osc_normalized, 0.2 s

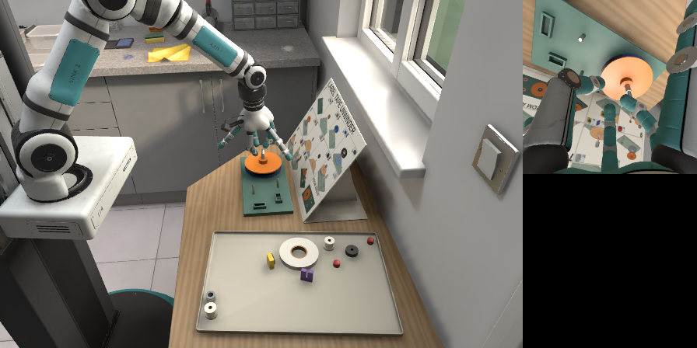R 502 328 145, 5 8 -100, 30 95 9, 32, tips 0 -24 145, 110 -36 132, 14 19 145, -14 19 145, -112 -36 130. Base. Camera 590 -693 820, -6 79 -60, 100 6 -2

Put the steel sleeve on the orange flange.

[-0.060, -0.326, 0.012, 0.089, -0.149, -0.018, 0.53, 0.000, 0.000, 0.000, 0.000, 0.000, 0.000, 0.000, 0.000, 0.000, 0.000, 0.000, 0.000, 0.000, 0.000, 0.000, 0.000, 0.000, 0.000]
